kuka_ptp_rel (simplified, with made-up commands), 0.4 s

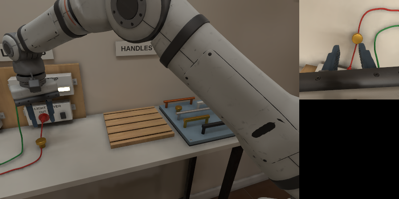R joints -25 47 64 0 69 22, 676 281 98, 0 -1 -100, -5 100 -1, 37. Torso joints 464. Camera 96 317 412, 71 -55 -43, -60 -80 3

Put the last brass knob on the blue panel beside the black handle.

PTP_REL {A1 -0.94, A2 2.88, A3 -1.30, A4 0.25, A5 -1.59, A6 -5.27}
GRIP(36.4)
